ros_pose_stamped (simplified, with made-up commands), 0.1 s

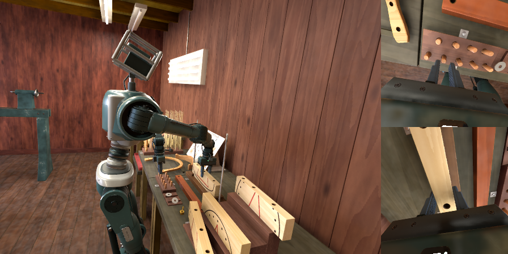R 508 67 102, -1 0 -100, -100 -1 1, 38. L 244 212 82, 9 -1 -100, 0 -100 1, 22. Base. Camera -55 -1059 653, 35 92 -19, 94 -34 8
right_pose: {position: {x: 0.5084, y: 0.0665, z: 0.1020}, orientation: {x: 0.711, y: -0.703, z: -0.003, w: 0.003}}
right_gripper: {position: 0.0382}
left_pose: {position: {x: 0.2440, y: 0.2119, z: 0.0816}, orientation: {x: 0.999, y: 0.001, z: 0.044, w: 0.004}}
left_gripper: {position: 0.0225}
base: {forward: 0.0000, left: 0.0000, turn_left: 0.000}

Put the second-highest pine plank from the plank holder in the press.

right_pose: {position: {x: 0.5094, y: 0.0661, z: 0.1015}, orientation: {x: 0.711, y: -0.703, z: -0.005, w: 0.004}}
right_gripper: {position: 0.0001}
left_pose: {position: {x: 0.2482, y: 0.2137, z: 0.0766}, orientation: {x: 0.999, y: 0.005, z: 0.044, w: 0.004}}
base: {forward: 0.0001, left: 0.0000, turn_left: 0.000}
